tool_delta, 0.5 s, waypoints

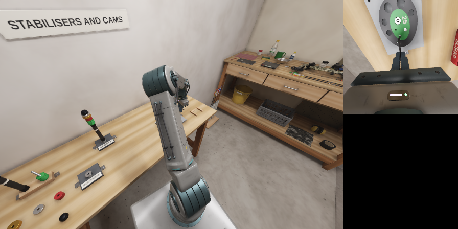R 65 564 653, 1 100 4, -55 -3 84, 3. Base. Camera 645, 0 68 73, 100 0 0

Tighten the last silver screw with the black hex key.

R521466500506500583497 B500500500
